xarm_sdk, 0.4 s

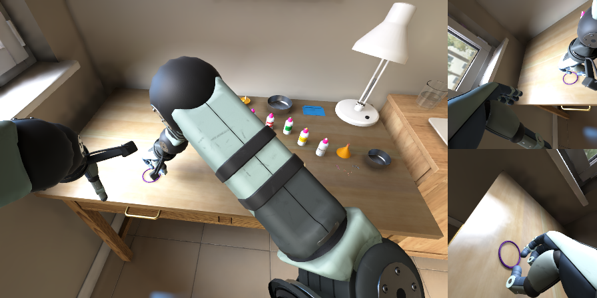R 588 -158 43, -1 1 -100, 95 32 -1, 10, tips 14 22 90, 15 53 91, 5 36 61, -8 34 54. L 488 -14 235, 0 0 -100, -100 0 0, 81, tips 13 10 103, 18 -89 104, 3 -89 105, -11 -90 102. Camera 117 -50 615, 53 -42 -73, -62 -78 0
right.set_servo_cartesian([587.7, -157.6, 42.9, -179.6, -0.5, 108.8])
right.set_gripper_position(104)
right.move_thumb(13.9, 22.4, 89.8)
right.move_index(14.8, 53.4, 90.8)
right.move_middle(5.1, 36.3, 61.3)
right.move_ring(-8.3, 33.8, 54.4)
left.set_servo_cartesian([487.6, -13.8, 235.2, 179.9, 0.1, -90.0])
left.set_gripper_position(850)
left.move_thumb(12.6, 10.3, 103.3)
left.move_index(17.8, -89.0, 104.3)
left.move_middle(3.4, -89.5, 105.3)
left.move_ring(-10.6, -90.1, 102.1)

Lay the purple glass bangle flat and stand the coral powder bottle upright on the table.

right.set_servo_cartesian([591.2, -153.3, 11.6, -180.2, -0.2, 109.7])
right.set_gripper_position(120)
right.move_thumb(13.9, 22.4, 90.8)
right.move_index(13.8, 56.4, 91.8)
right.move_middle(5.0, 36.4, 61.6)
right.move_ring(-8.3, 33.8, 55.4)
left.set_servo_cartesian([487.7, -13.8, 235.4, 180.0, 0.1, -90.0])
